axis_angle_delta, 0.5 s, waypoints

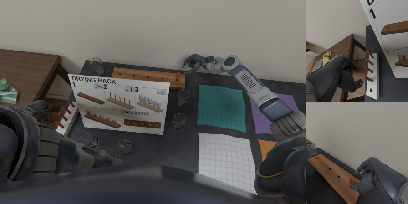R 592 -118 132, -10 59 -80, 95 28 9, 14, tips 15 26 124, 15 67 125, 6 43 74, -10 40 66, -22 39 59. L 251 477 151, -11 11 -99, -86 -51 4, 14, tips 15 -27 124, 15 -68 126, 6 -44 74, -10 -40 66, -21 -39 60. Base. Head 6 64. Camera 95 6 726, 43 4 -90, 10 -99 0

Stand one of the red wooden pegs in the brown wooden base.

right position: 0.0 0.9 1.7; rotation: -0.59 -0.34 0.73 34.9; gripper: 1.4; thumb: 0.0 0.0 0.0; index: 0.0 0.0 0.0; middle: 0.0 0.0 0.0; ring: 0.0 0.0 0.0; little: 0.0 0.0 0.0
left position: 0.0 0.0 0.0; gripper: 1.4; thumb: 0.0 0.1 0.0; index: 0.0 -0.1 0.0; middle: 0.0 0.0 -0.1; ring: 0.0 0.0 0.0; little: 0.0 0.0 0.0
base: 0.0 0.0 0.0
head: 0.0 -0.1
